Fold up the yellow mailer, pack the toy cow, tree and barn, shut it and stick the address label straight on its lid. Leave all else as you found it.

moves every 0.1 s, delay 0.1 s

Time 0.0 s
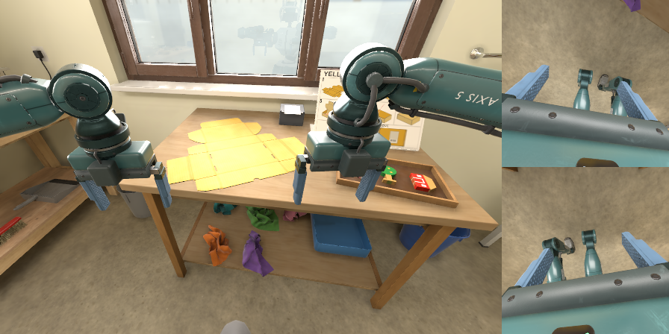C535 R535565320500600501600500505110e605523295 L442572323500600500600500507110e381527280 E496536

hold
R500497500 L500497500
R500491500e500491500 L500491500e500491500
R500482500e500482500 L500482500e500482500
R500475500e500476500 L500475500e500476500
R500472500e499475500 L500472500e501476500
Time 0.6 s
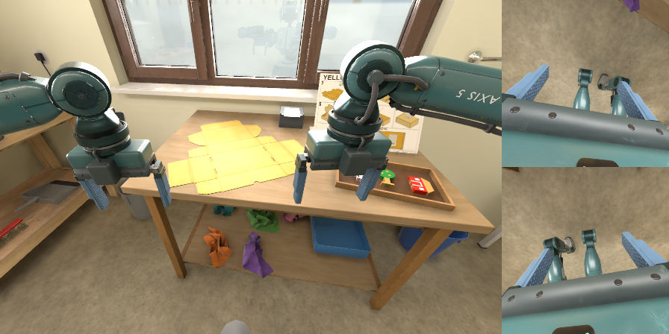C535 R535565320500600501600500505110e605524295 L442571323500600500600500507110e381528280 E496536

R500475500e499478500 L500475500e501478500
R500481500e500481500 L500481500e500481500
R500484500e500482500 L500483500e500481500
R500483500e500482500 L500483500e500481500
R500486500e501484500 L500486500e500484500
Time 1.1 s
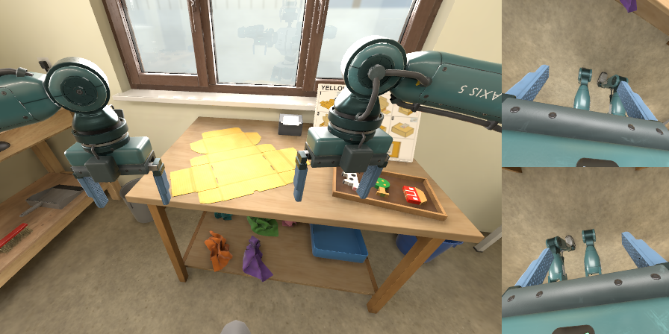C535 R535563320500600501600500505110e605522295 L442570323500600500600500507110e381526280 E496536

Re501490500 Le499490500
hold
hold
hold
R500499500
B501500500
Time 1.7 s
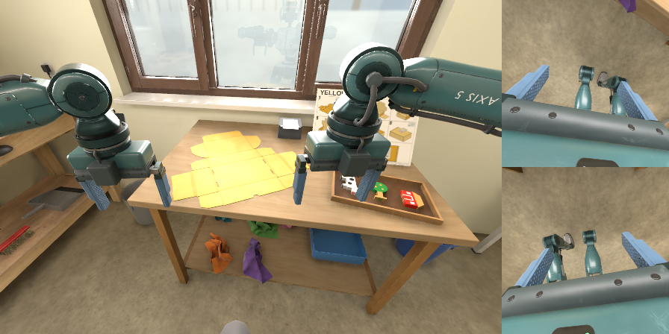C535 R535565320500600501600500505110e605522295 L442572323500600500600500507110e381526280 E496536

B508501500
B520501499
B534502498
B545503497
B555504497
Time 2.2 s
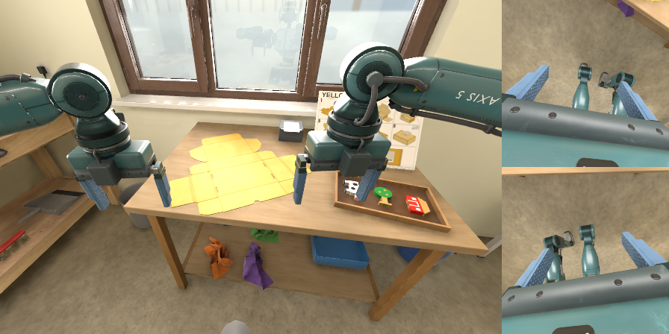C535 R535565320500600501600500505110e605522293 L442571323500600500600500507110e381526277 E496536

B562504497
B565504497
B567504496
B566504496
B562504496
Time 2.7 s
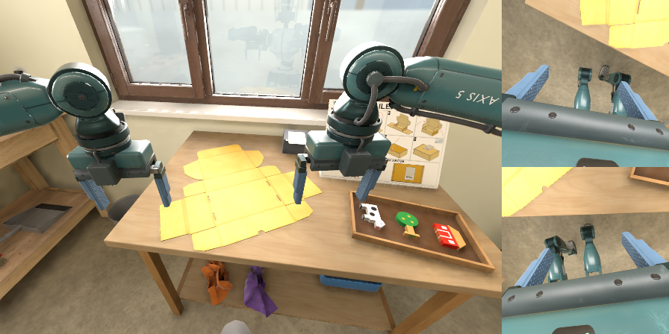C535 R535565320500600501600500505110e605522292 L442571323500600500600500507110e382526276 E496536

B555504497
B547503498
B535502498
B523501498
hold
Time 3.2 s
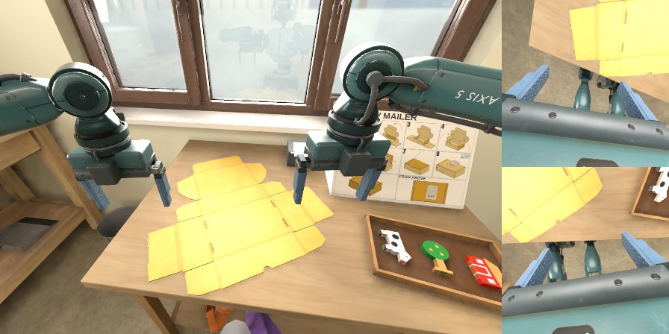C536 R535565320500600500600500505110e605522293 L442572323500600500600500507110e381526278 E496536

hold
hold
hold
hold
hold
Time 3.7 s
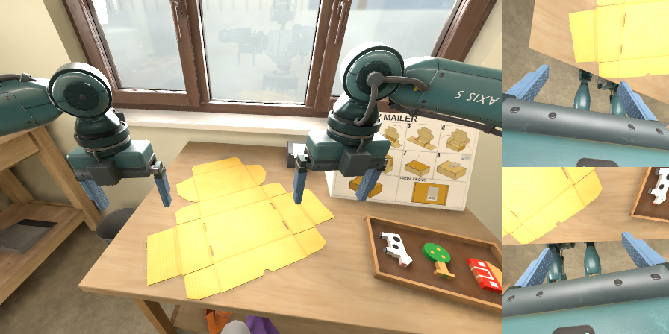C535 R535565320500600501600500505110e605522295 L442571323500600500600500507110e381526280 E496536

hold
E500501
E495513
E487531
E481543
E483539
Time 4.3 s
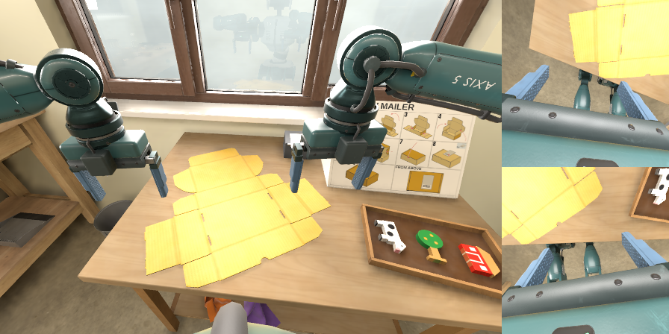C541 R532563323500600501600500509110e602520300 L438570322500600500599500511110e379525276 E494541

hold
hold
hold
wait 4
L500500501
L501502504502501500500
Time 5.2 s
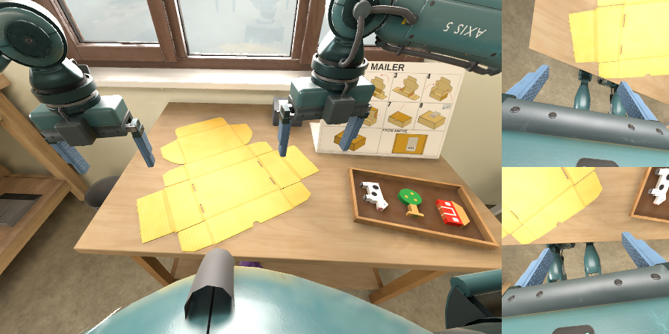C546 R528562325500600501599500513110e600519306 L434568320500600500599500515110e378523273 E492546

L502504508504503499500
L502505513506504498500
L503507519509506498500
L504508524512508498500
L505509529515510499500
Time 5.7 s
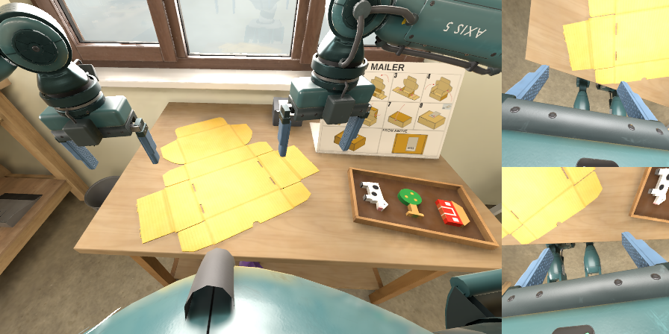C546 R528562325500600501599500513110e600519306 L435570326502600509600497509110e378524273 E492546

L506508533518512499500
L507507537520515500500e499506500
L508505540523518501500
L510502541525520502500
L512499541528523504500
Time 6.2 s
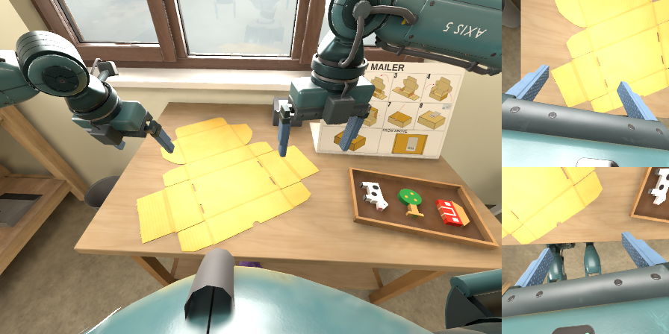C546 R528562325500600501599500513110e600519306 L439574345509590542598499480110e377530274 E492546

L515495540530525506500
L519493535532528509500
L522490529533530512500
L527487523535532514500
L532480516538534518500
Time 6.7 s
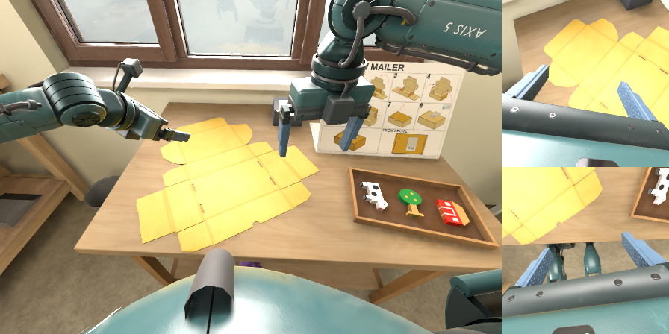C546 R528562325500600501599500513110e600519306 L447572362525564573579530447110e377535273 E492546

L538471510542536523500
L545461503547538529500
L549458495551539533500
L551464484552539535500
L549476474552538537500
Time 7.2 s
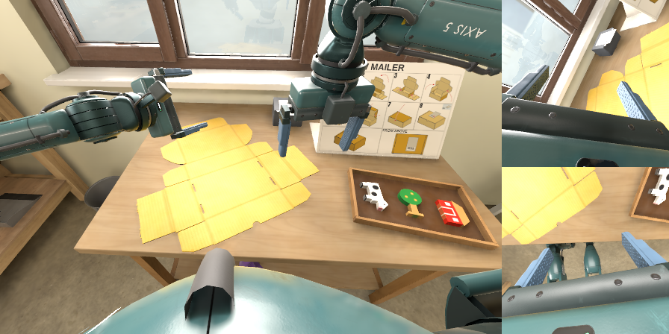C546 R528562325500600501599500513110e600519306 L468556367559522578514592464110e379538276 E492546

L547488465552538537500
L540502459551539537500
L532517456550540538500
L521529457548540537500
L509538460545541536500e508493508
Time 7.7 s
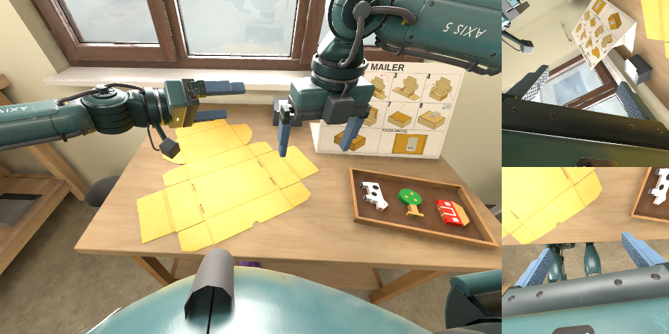C546 R528562325500600501599500513110e600519306 L490552349591519538460568561110e383531281 E492546

L497544465541541535500e510493509
L485546473538540534500e508491507
L475546479534539534500e509489507
L467543486529537533500
L461539493524536531500
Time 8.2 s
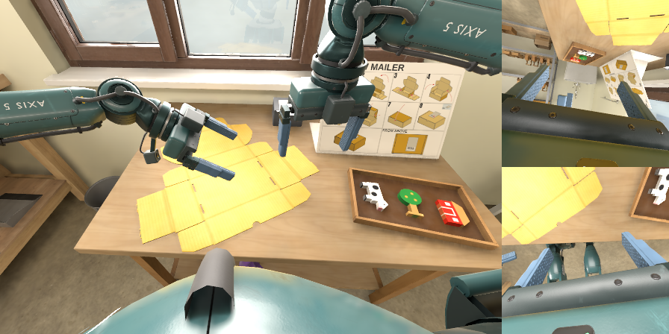C546 R528562325500600501599500513110e600519306 L485577332575567500514485598110e388525285 E492546

L458531499520533530500
L456525503517530528500e508491505
L457518506513527526500e507492504
L460513507510523524500e506495504
L464508508508519521500
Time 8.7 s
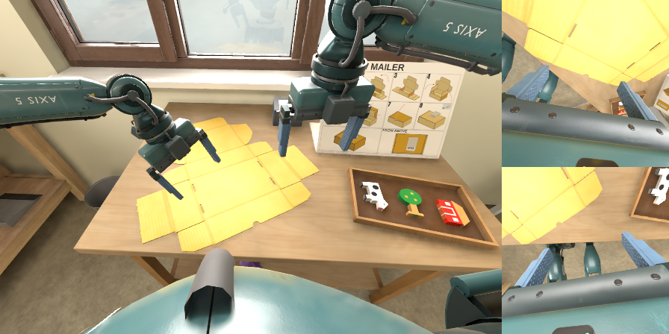C546 R528562325500600501599500513110e600519306 L465590332535594495568479570110e391521287 E492546

L469504508506516518500
L474502507504513515500
L480500506503509512500
L487500504502506508500e501501501
L493499502501503504500e501501501
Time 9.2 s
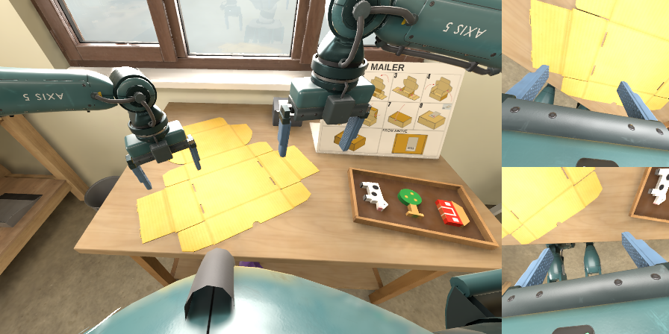C546 R528562325500600501599500513110e599519306 L450592335504600499588497547110e393518288 E492546

Le500501500
hold
L500501500500500500500
L500500500
R499505506500499500481 L500507499500500500460
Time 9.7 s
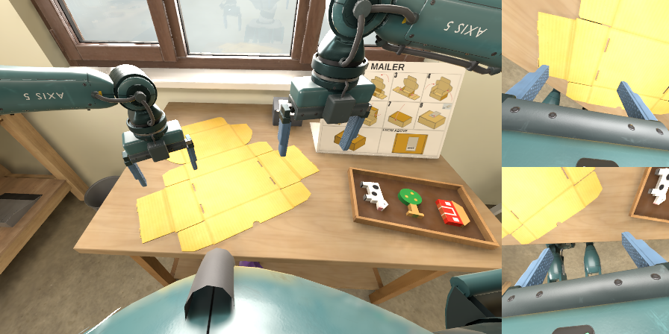C546 R528561325500600501599500513110e600519306 L448591336500600500590500544110e393518288 E492546

R496521523500495500500 L501527499500500500460
R493538540500492500467 L501546499500500500460
R492545548500490500500 L500550499500500500460
R492545548500490501466 L500543499500500500460
R492545548500490501500e479518514 L500537499500500500460
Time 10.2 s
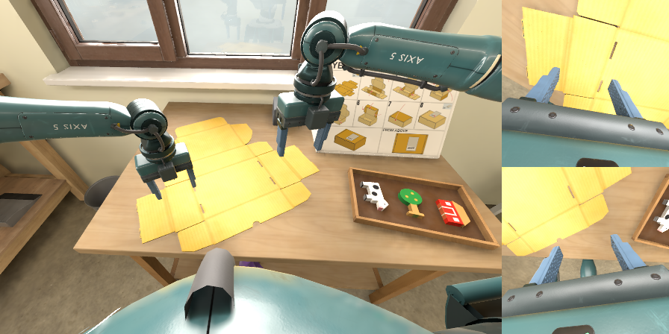C546 R526576342500600500597500525073e595525310 L448609335500600500590500544074e394526290 E492546

R492545548500490500465 L501532500500500500460e505514505
R492546549501489500500 L500525500500500500463e506509505
R493546545501490500473 L500515500e504505503
R495548536501492501500 L500507501e501505501
R496547525501495501500 L499504500e500502500
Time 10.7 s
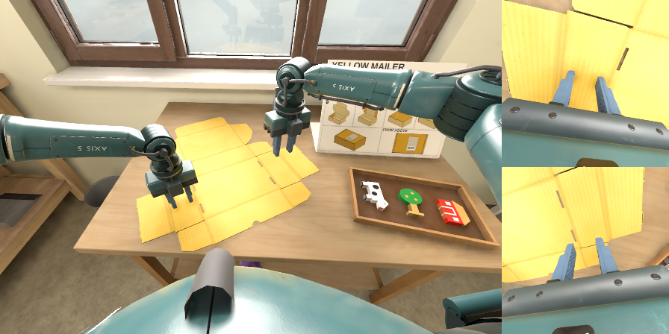C546 R522599365500600499591500541028e581535318 L449620336500600500590500544030e397532293 E492546

R498547514 Le501502501
R499542505501499500500
R500531501
R499519500
R500508501
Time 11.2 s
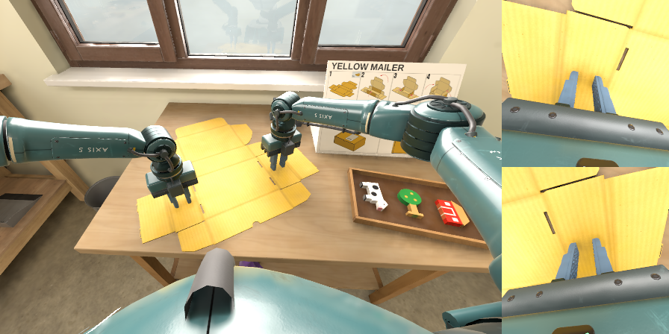C546 R521620370500600500589500545024e573546319 L449621336500600500590500544024e397533293 E492546

hold
hold
R500502496500502500500 L497504501500502500500
R501502491500505500500 L495504503500504500500
R502502485499508500500 L492504505500507500500
R502502482499509500500 L490504507500509500500
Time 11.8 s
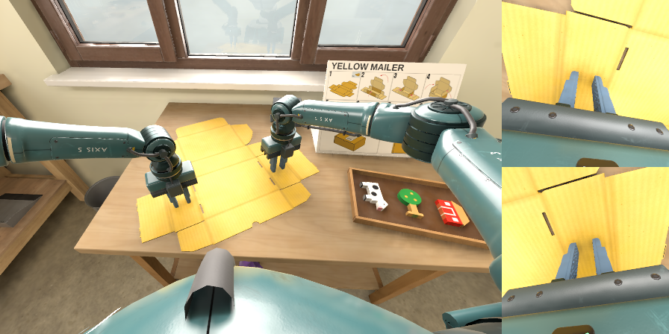C546 R521620369500600501591500542024e575547319 L448621336500600500591500542024e397533293 E492546

R501502480499510500500 L489504508500510500500
R501502479499511500500 L489504509500511500500
R500502478499511500500 L490504509500511500500
R500502478499511500500 L491504509500511500500
R499502480499510500500 L492504509500510500500
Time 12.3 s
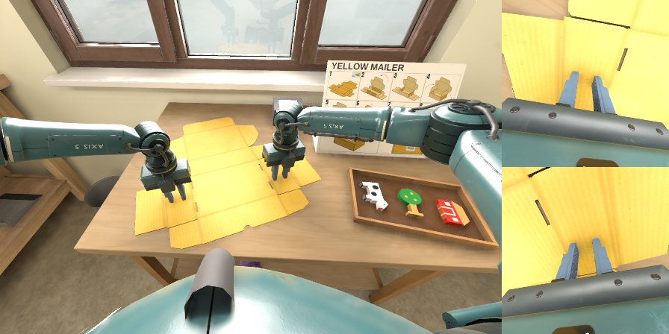C546 R522620358500600501597500523024e582546317 L443621340500600500597500523023e396534293 E492546

R499502483499508500500 L494504508500509500500
R499502490499505500500 L496504505
L498504502500502500500
hold
hold
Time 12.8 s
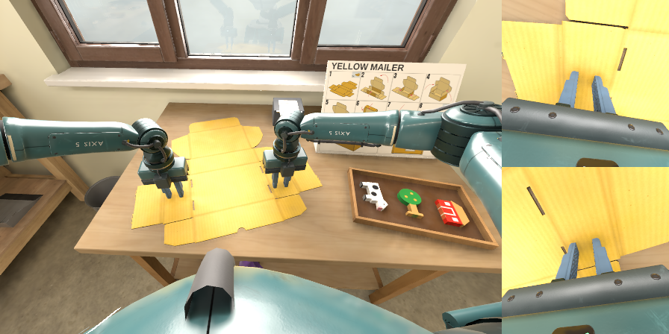C546 R521621352500600501599500513024e584546316 L442621342500600500599500513024e396534293 E492546

R500503498 L498504501500501500500
R499504496500502500500 L498503501
R499504491499504500500 L497503502500503500500
R498504485499506500500 L497503502500504500500
R498504480499507500500 L496503503500506500500
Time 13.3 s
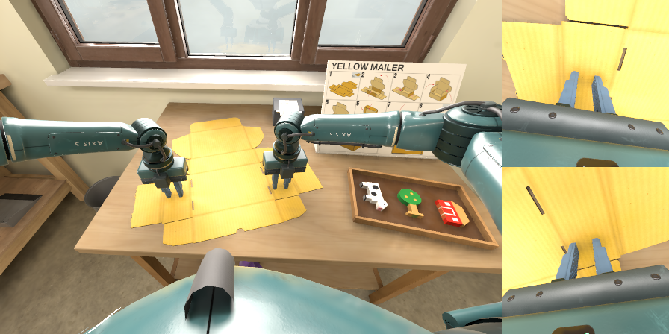C546 R521621350500600501600500510024e585546316 L441621343500600500599500510023e396534293 E492546

R498504478499508500500 L496503503500506500500
R497503479499508500500 L497503503500506500500
R497503481499507500500 L497503503500505500500
R498503488499505501500 L498503502500504500500
hold
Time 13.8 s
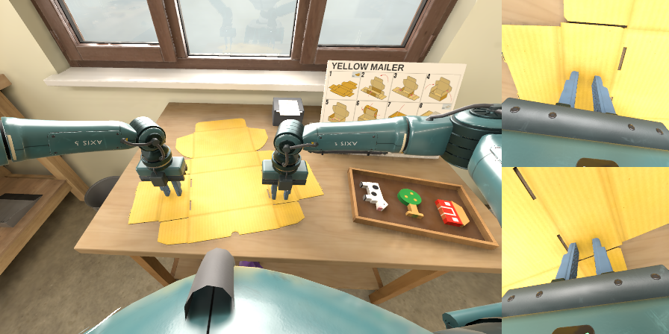C546 R520621340501600501600499497024e587546314 L440621344500600500600500501023e396535293 E492546

R500503499
hold
R499500500 L499500501500500500503
R495484506499499500500 L498486505500499500500
R489469515499497501503 L497471511500498499513
R479472530500495502500 L495472525501495497500
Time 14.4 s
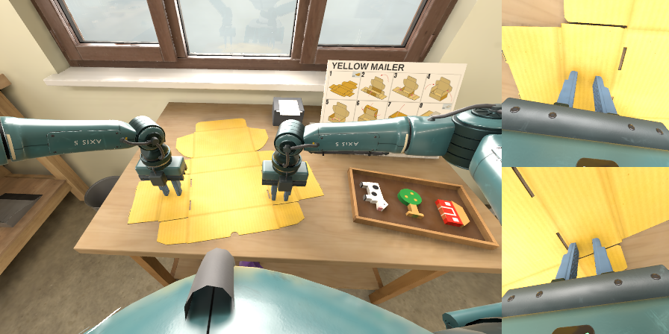C546 R519619340500600500600500496024e587546314 L439619344499600500600501500026e395534292 E492546

R471488541500493503500 L491487538500492496516
R466498547500492503500 L489498547500491495500
R466500547500492503500 L489503545500491495507
R467500547500493504500 L492514533501493497500
R468502546501493504503 L496527521501496498500
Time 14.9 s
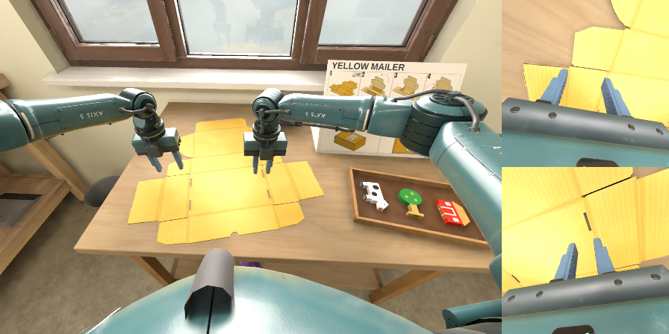C546 R505611360496600499600504508027e570545320 L435612363507600500599493513055e402536297 E492546

R473512538501494503500 L499527510
R478523530501495502500 L500518504
R487528519501497501500 L500508501
R494526509
R499518503
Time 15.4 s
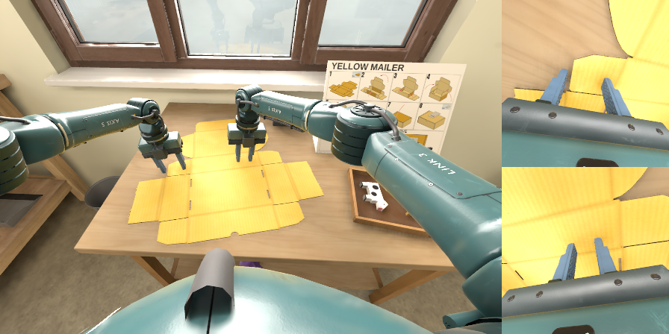C546 R493618378491600498598509517030e543550321 L434621369508600501598492517055e409543300 E492546

R500512501
hold
hold
L504505500
L507504500
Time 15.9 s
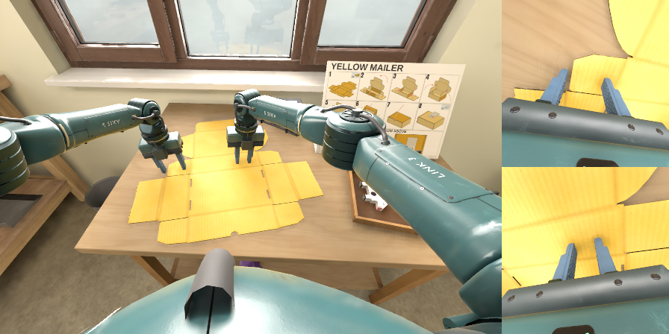C545 R492620379492600499598508517030e540551320 L433621369508600502598492517055e409544300 E492546

L508503500
L509503500
R500512501 L506500500500500498500
L504496500500500496500
L505489501501500492500e490492496
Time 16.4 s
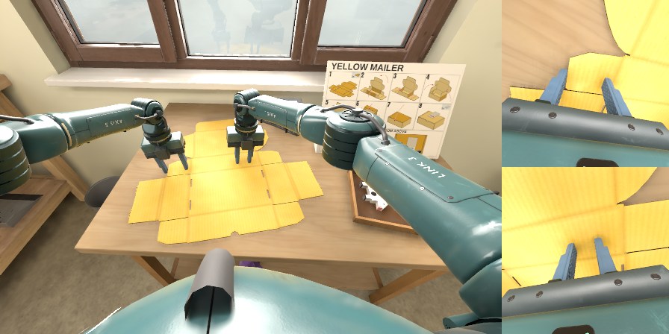C545 R493620379493600499598507517030e540551320 L435621369508600502598492517056e409543300 E492546

L506483501501500488497e486492494
L508479501502500484500
L511477502502500482495
L513476502503501480500
L517478503503501480491
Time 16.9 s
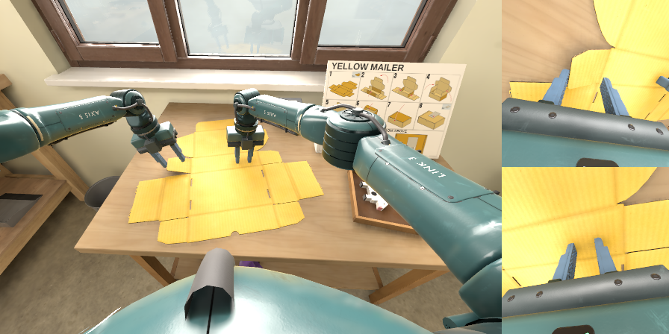C545 R493620379493600499598507517030e541551320 L437610369530595506594469517050e400541296 E492546

L520481503503500481500
L527485505502500483494
L533493505501501487500
L536503506500501492500
L534515506500500498500
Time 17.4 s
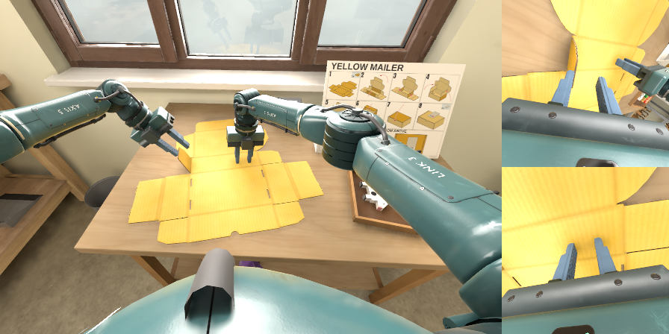C545 R493620379493600499598507517030e540551321 L448601371555583510582444514035e400544295 E492546

L529527505499500503500
L521529505499500507500
L515533503498500512500
L507533502497500513500
L503529502498500512500
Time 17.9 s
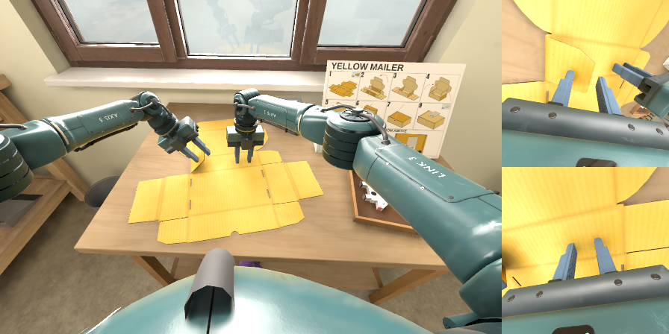C545 R493620379493600499598507517030e540551320 L460614373545589508588454515036e412547301 E492546

L500519501499500508500
hold
L499509501
hold
hold
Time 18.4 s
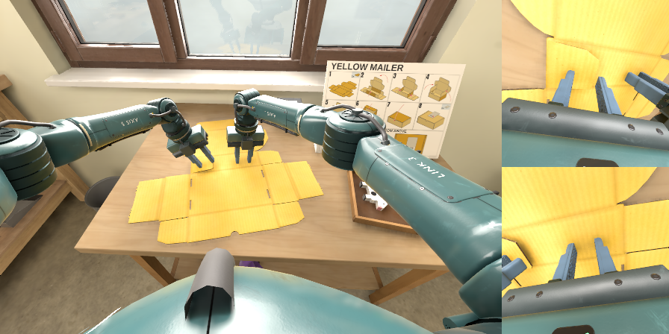C545 R492620379493600499598508517030e540551321 L460618373536593507592463515035e415547302 E492546

R506496502499500501503
R515483504499500501512
R529481507500500501500
R540489508500500501510
R546497510 L499508501
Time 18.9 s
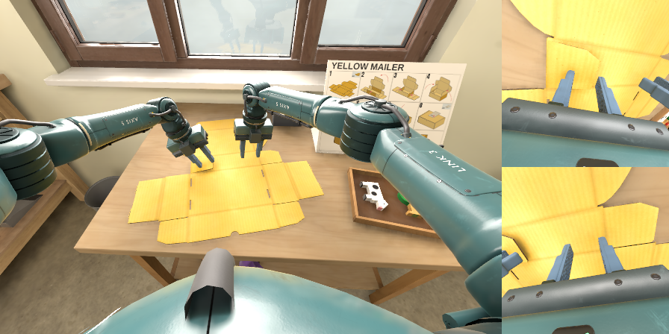C545 R501614380492600499598508517046e548548322 L460618373536593507592463516035e415547302 E492546

R545501509500500500505
R537510507
R528519505
R514520503
R505515502
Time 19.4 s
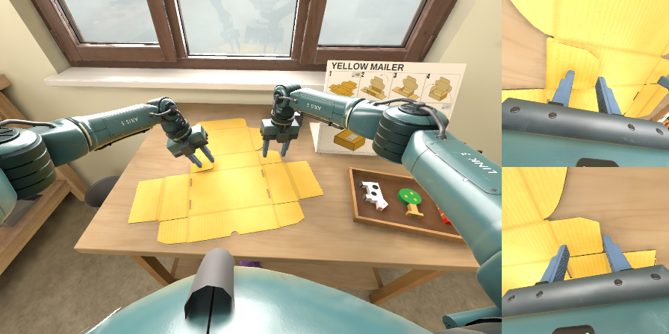C545 R520619383491600499598509517055e563550321 L460618373536593506592463516035e415547302 E492546

R500509501
hold
hold
R496503500
R492503499
R490503499
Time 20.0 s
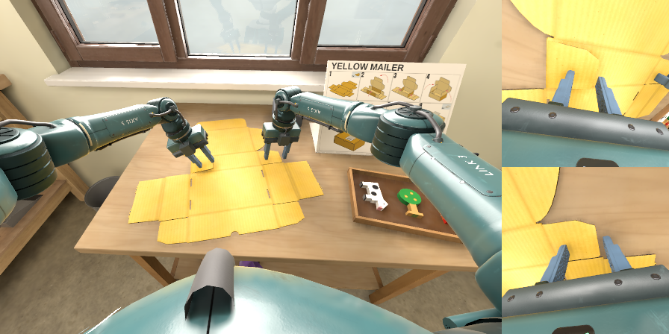C545 R520620383492600499598508517056e562551321 L460618373536593507592463516035e415547302 E492546

R491502499
R494499500499500502500
R496495500499500504500
R496488500498500508500
R495483500498499512497
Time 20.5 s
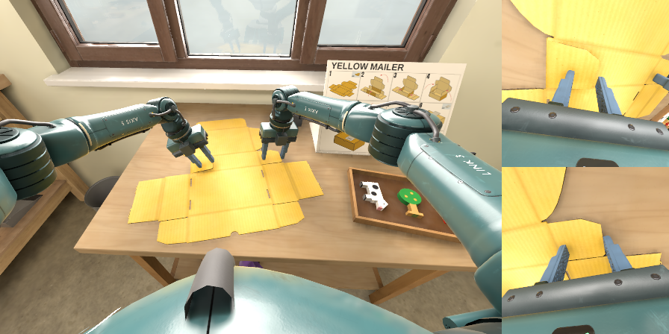C545 R518619383490599499598510517056e563550321 L460618373536593506592463516035e415547302 E492546

R493478500497500515500
R490476499497500518495
R488475499496500520500
R485478498496499520492
R480480498497499519500
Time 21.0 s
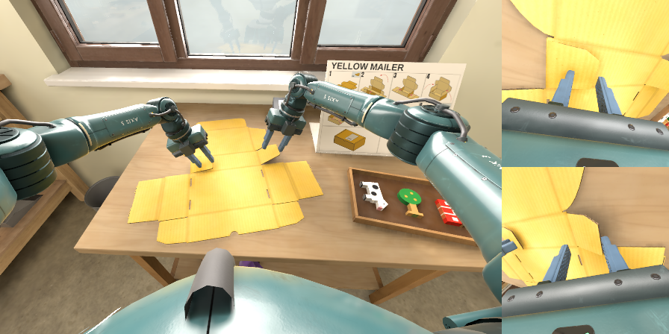C545 R516607382463593494591538515046e571550320 L460618373536593507592463516036e415547302 E492546

R474483497497500517493
R468491495497500512500
R464501494498500507500
R466514494499500502500
R471526495500500497500
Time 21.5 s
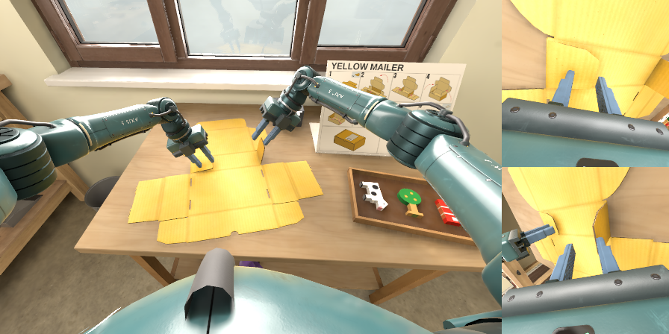C545 R502600380444582491581557514036e568553320 L460618373536593507592463516035e415547302 E492546

R478529498501500493500
R485532498502500488500
R492532499502500487500
R496529500502500488500
R499519501501500492500
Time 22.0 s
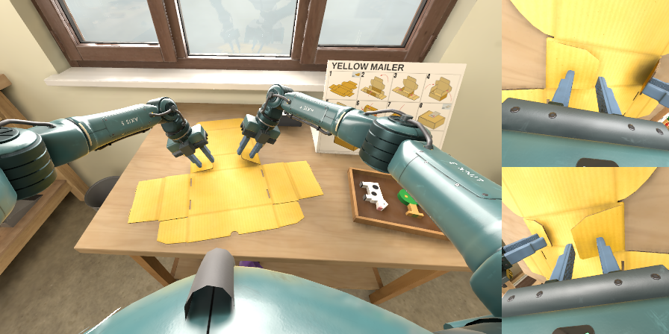C545 R494614378457590493589544515036e558555321 L460618373536593507592463516035e415547302 E492546

hold
R501508501
R501507501500500500500
hold
hold
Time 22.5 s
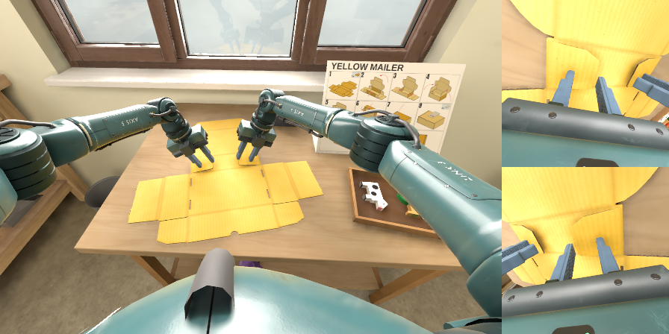C545 R493617379463593494591537516035e555554321 L460618373536593507592463516035e415547302 E492546

R499486501 L502487501
R498464501 L502466502499500500500
R503447501501500498500 L497448501500500502500e492468501
R511447497501500495497 L489448494499500505500e488465498
R516463483501500492500 L483462481499500506500
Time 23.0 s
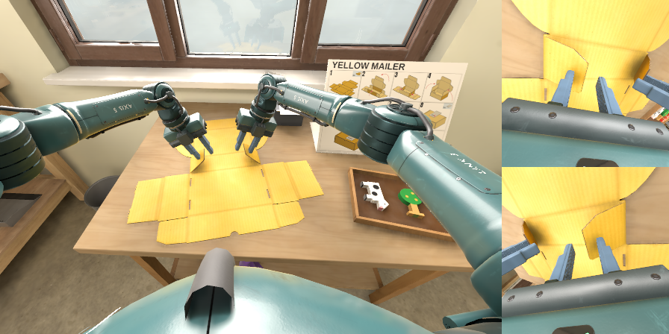C546 R493605378465593494592536516036e558548321 L460606373535594506592465516036e413540301 E492546

R516480466501499491496e537481496 L482479466499500506504
R514494452501499491500e539486494 L483492454499501506500
R512499448500500492500 L485498450498501505506e464483475
R511504446500500493500 L485502448498500505500e467484474
R509507446500500493500 L485502447498500505503e469487473
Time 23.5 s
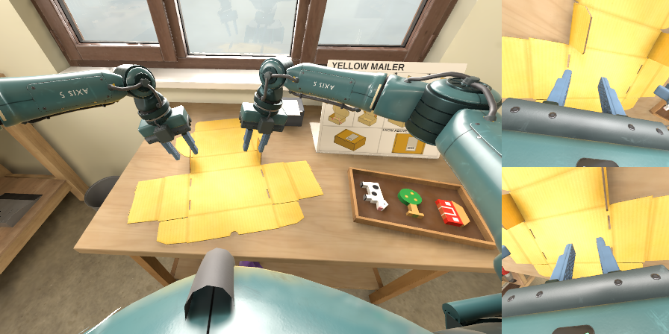C546 R501595358480598497597520516032e577538319 L451595353524597505596476516044e393526290 E492546

R506514448500500493500 L485502446499500505500e471490472
R502521450500500494500 L485503447499500505503e474491472
R500528452500499496500 L486507448498500505500
R498532456500499497500 L488513450498500505504
R498538466500500498500 L492525457498500505500
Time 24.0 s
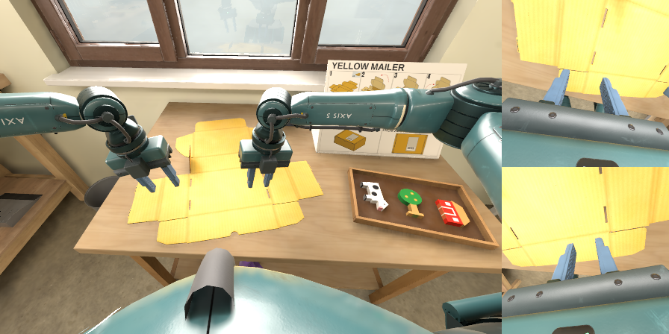C546 R503603335489599499598511517032e582539317 L445597328516599504597484517050e382522278 E492546

R498542477 L497537466499500505500
R499537488500500499500 L501546477499500504500
R500525496 L503547486499500502500e507517512
R500512500 L502537493499500501500
L501524498
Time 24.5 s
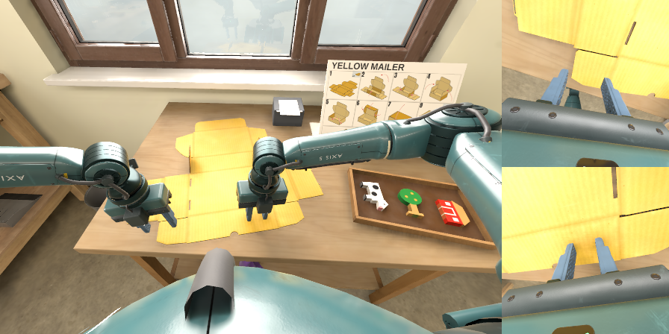C546 R503620324492600499598508517032e580548317 L443615313509600502598491517054e380529277 E492546

L500512501
hold
hold
L504503502
R500506500499500501500 L508503502
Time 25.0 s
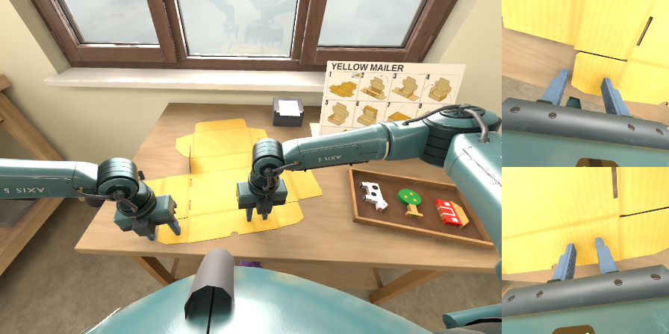C545 R502621324492600500598508517032e579548318 L443621312508600502598492517054e381532279 E492546

L509503503
L509502502
L507499502500501497500
L505495501501501495500
L505488501502500491500
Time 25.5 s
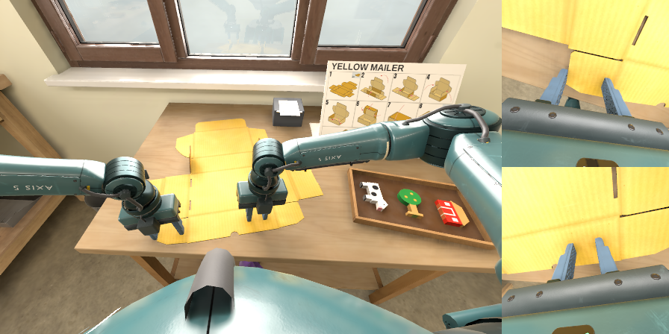C546 R503621324492600499598508517032e580548317 L445621312507600501598493517055e382532280 E492546

L506481502502500488500
L508477502502500484500
R500507500499500501497 L510475502503501481493
R500507500499500501497 L512474503504501479500
L515476503504500479488
